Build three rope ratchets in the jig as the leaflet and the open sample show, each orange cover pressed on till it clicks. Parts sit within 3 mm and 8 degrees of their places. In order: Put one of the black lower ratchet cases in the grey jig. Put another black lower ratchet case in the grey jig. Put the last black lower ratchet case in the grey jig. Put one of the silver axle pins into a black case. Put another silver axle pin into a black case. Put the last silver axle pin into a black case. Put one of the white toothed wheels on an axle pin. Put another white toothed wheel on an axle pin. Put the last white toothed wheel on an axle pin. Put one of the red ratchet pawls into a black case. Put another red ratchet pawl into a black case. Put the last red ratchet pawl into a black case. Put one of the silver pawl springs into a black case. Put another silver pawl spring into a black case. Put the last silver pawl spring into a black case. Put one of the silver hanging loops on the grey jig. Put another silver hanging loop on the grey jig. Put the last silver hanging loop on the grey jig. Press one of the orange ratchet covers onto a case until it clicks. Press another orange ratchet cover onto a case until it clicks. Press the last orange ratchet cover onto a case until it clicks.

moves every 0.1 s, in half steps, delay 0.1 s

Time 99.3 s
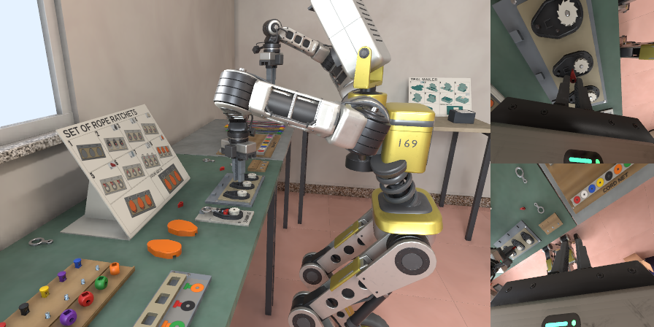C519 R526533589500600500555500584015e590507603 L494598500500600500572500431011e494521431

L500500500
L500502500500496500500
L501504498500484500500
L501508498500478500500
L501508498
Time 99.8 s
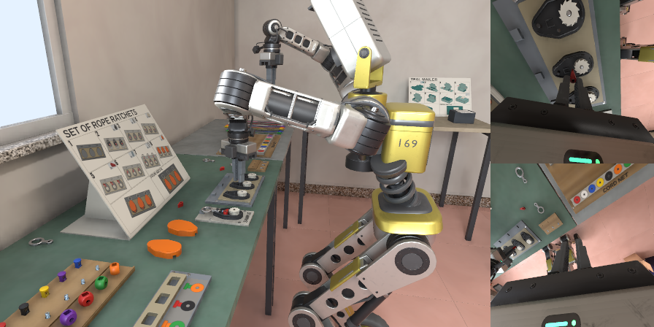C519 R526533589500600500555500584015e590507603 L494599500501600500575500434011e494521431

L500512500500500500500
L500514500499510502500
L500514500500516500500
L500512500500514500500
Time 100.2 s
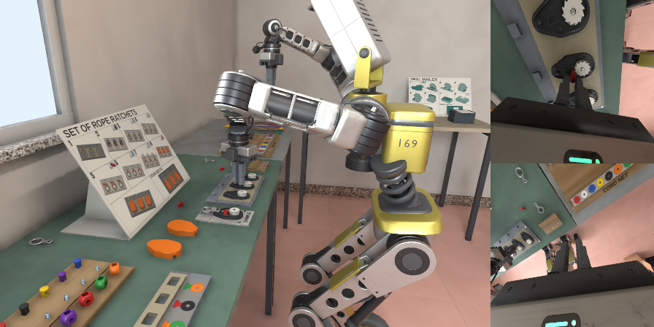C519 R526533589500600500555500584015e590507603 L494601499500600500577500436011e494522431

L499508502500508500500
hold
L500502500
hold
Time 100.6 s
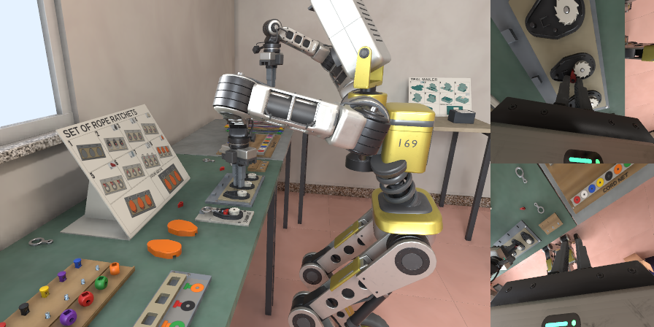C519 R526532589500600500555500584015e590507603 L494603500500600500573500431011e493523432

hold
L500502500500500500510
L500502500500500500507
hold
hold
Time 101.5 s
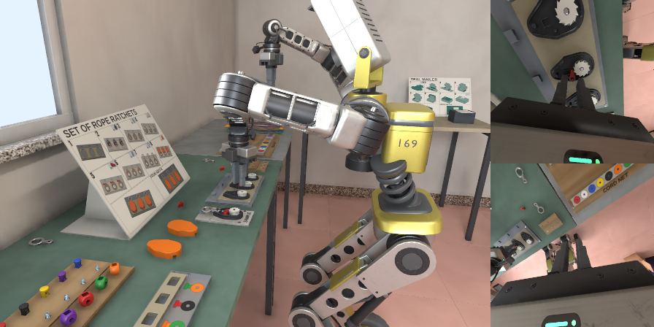C519 R526533589500600500555500584015e590507603 L494600500500600500572500431018e494523431

L463450480500498500500
L433458460500496500500
L409474445500494500500
L399488439500494500500
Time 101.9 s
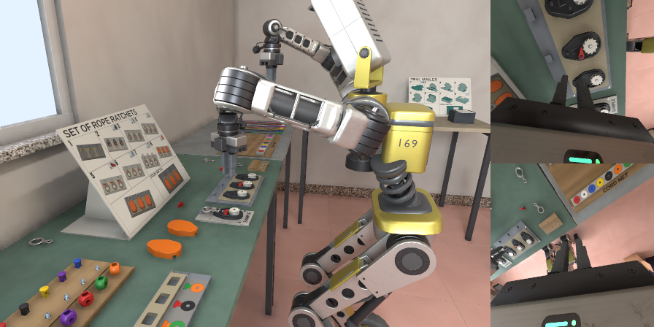C519 R526533589500600500555500584015e590507603 L484591493500600500574500433018e495520425

L399498439500494500500e501512469
L402508441e500512479
L410518448499496502500
L424532455499496502500
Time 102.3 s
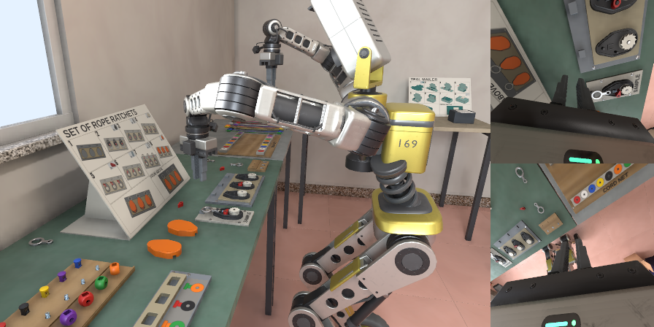C519 R526532589500600500555500584015e590507603 L461592479500600500577500436018e495524417

L442540465500496500500
L468542480
L488534493
hold
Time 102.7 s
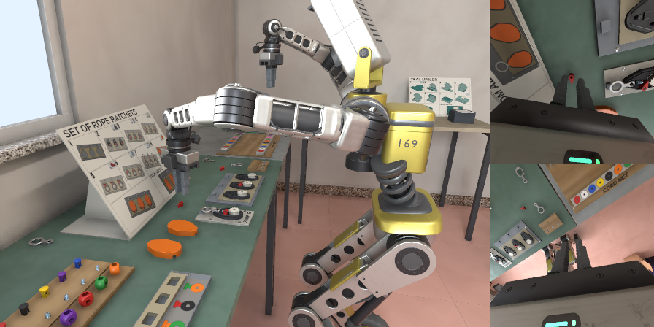C519 R526532589500600500555500584015e590507603 L453599474501600500578500437018e494528417

hold
hold
hold
L500516500
L500530500500498500500
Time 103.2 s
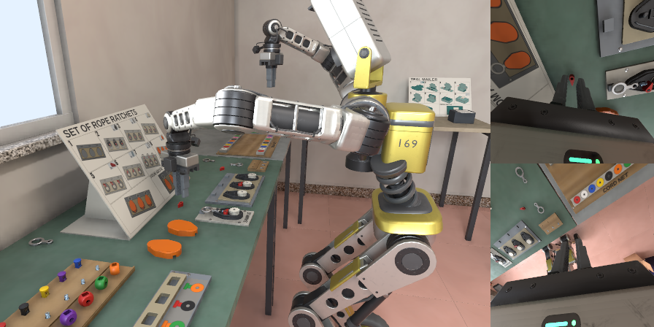C519 R526533589500600500555500584015e590507602 L453600474500600500578500437018e493529417

L501530498
L500520500
L500512500
L500510500
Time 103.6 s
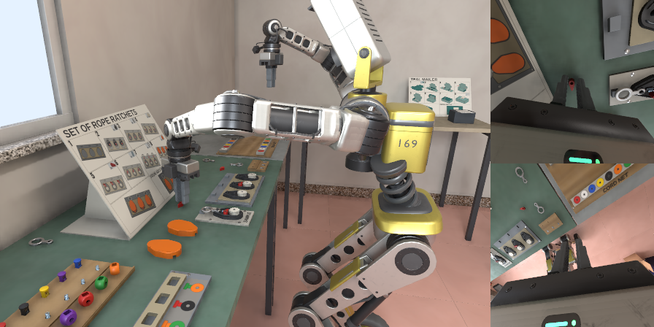C519 R526533589500600500555500584015e590507603 L453606474500600500578500438018e493532418

hold
hold
hold
L500500500500500500482
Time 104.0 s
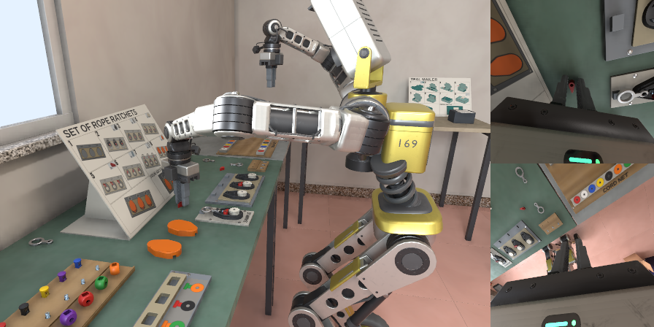C519 R526533589500600500555500584015e590507602 L453607474500600500578500438018e493532418

hold
hold
hold
L502492501
L502476501
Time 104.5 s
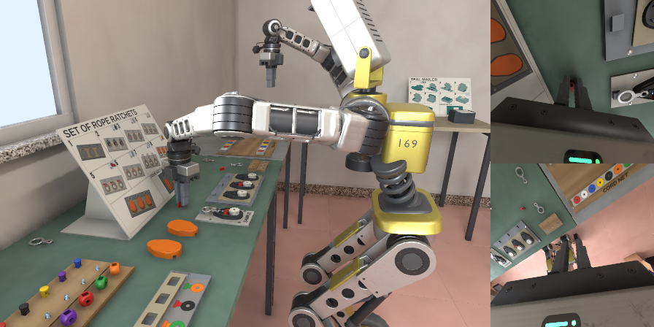C519 R526533589500600500555500584015e590507602 L453606474500600500578500438011e493532418

L503456504500492500500
L509436509500480500500
L524432523500456500500
L540444539500426500500e507456516
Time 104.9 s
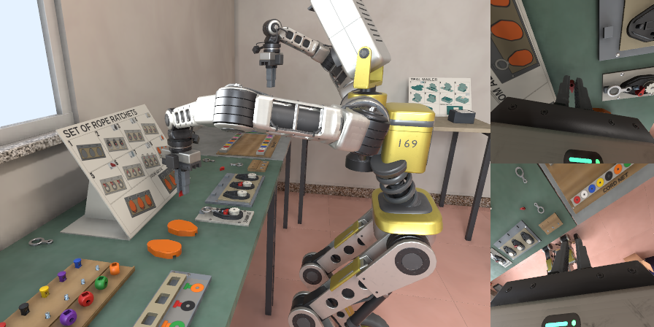C519 R526532589500600500555500584015e590507603 L455595477500600500587500451011e494526417

L551464549500406500500e507458524
L553480553500398500500
L553492553500396500500
L553498553500396500500
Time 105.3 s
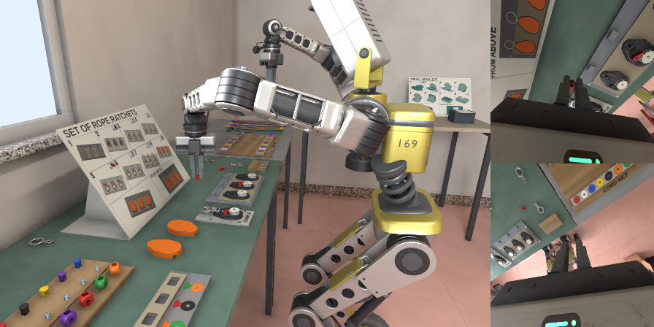C519 R526533589500600500555500584015e590507603 L466589487500600500598500521011e495519423

L556500552501396498500
L554500551501396498500e510470544
L553500553500396500500
L553500553500396500500
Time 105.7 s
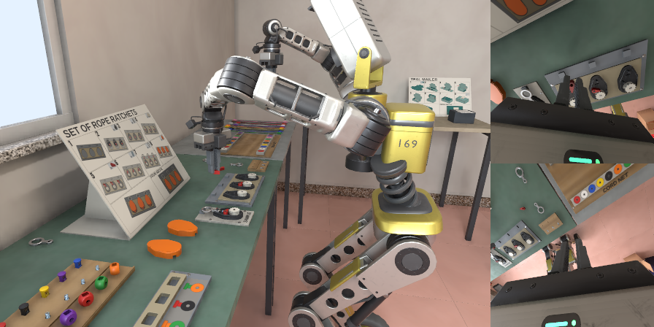C519 R526533589500600500555500584015e590507602 L476589497500600500564500577011e496515430

L553500553500396500500
L552500550500398500500
L551502549500402500500
L549506548500404500500e526472556
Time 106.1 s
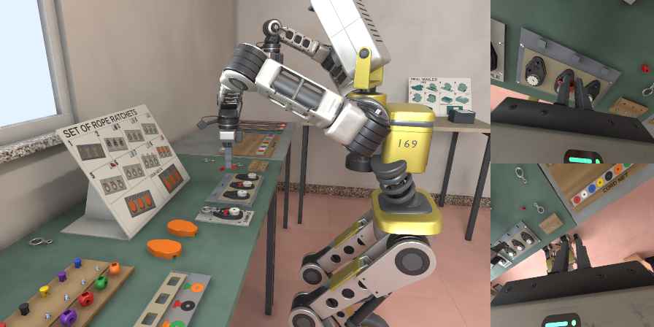C519 R526532589500600500555500584015e590507602 L489590509500600500487500599011e501507444

L546514544500410500500e528476557
L543524542500416500500
L534534533501434498500
L519538520500460500500
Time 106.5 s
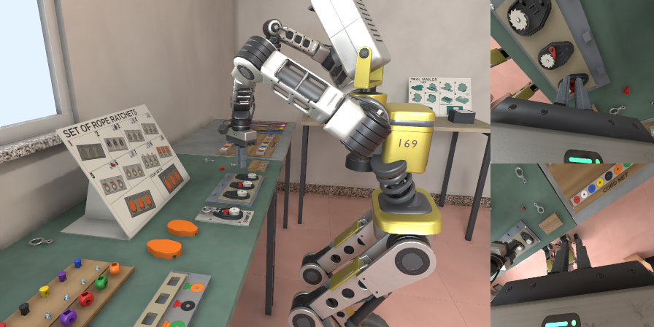C519 R526533589500600500555500584015e590507602 L497593517500600499437500578011e505504453

L510532508500482500500
L503516502
hold
hold
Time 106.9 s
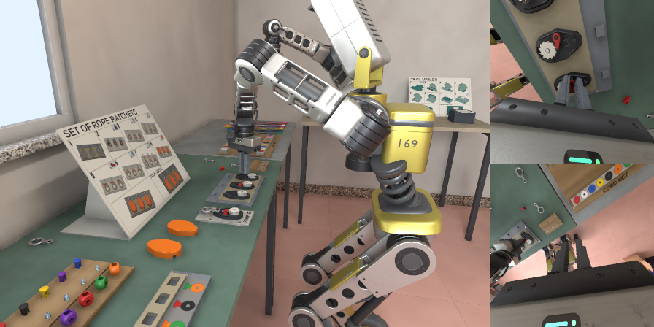C519 R526533589500600500555500584015e590507603 L499599519500600500428500569011e506506458

L499502497500490500500
L499506497500480500500
L501508498500484500500
L500510500
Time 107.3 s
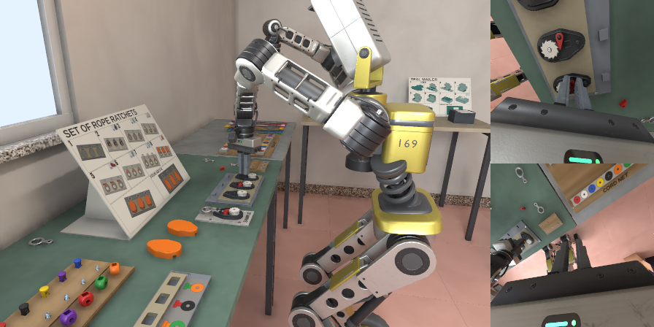C519 R526533589500600500555500584015e590507603 L499599519500600500422500562011e506506458

L500512500500508500500
L499514502500516500500
L500514500500516500500
L500510500500510500500
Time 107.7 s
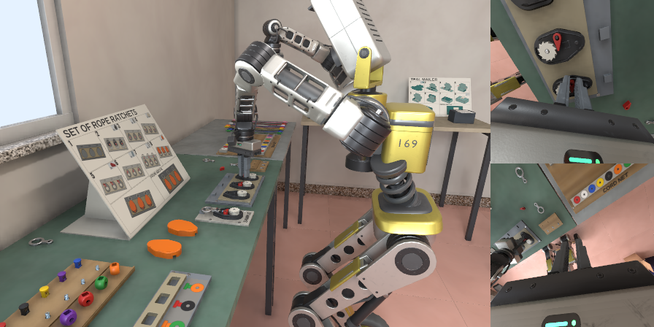C519 R526533589500600500555500584015e590507603 L499602519500600500426500567011e506507459

hold
hold
R500500500500500500504 L500502500500500500510
L500502500500500500507
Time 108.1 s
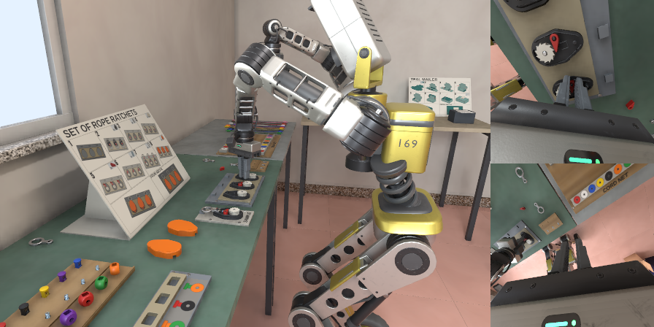C519 R526533589500600500555500584015e590507602 L499603519500600500428500569011e505508459

hold
hold
R498502499500502500500 L500498500
R490512492500512500500 L500484500
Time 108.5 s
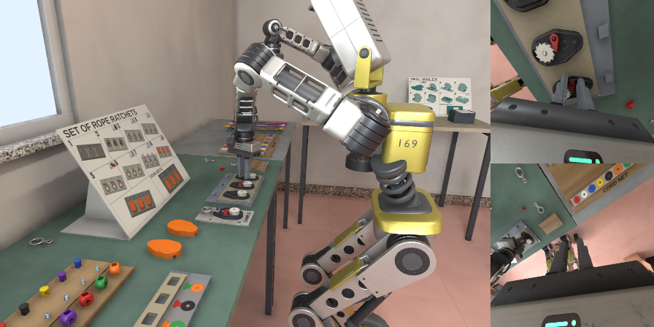C519 R526532589500600500555500584019e590507603 L499603519500600500428500569018e505508459

R481526485500524500500 L499466497
R463546472500546500500 L496444486
R444564460500566500500 L491426467
R433578451500578500500e451490484 L483416440
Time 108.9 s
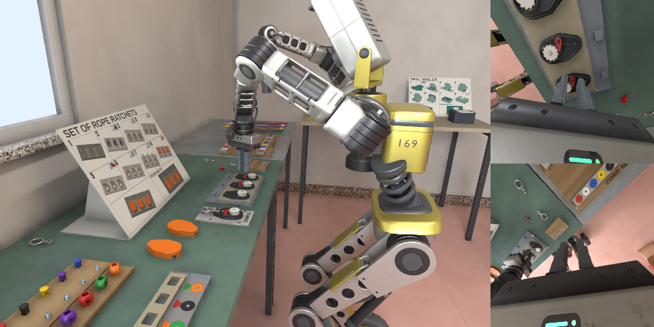C519 R520540585500600500574500567019e587507602 L498594517500600500428500569018e506504456

R430584449502582501500e445490479 L478414417
R430584449502584501500e437494474 L475416401
R430584449499586502500e431498471 L473422396
R430584449499586502500e427500466 L471426392
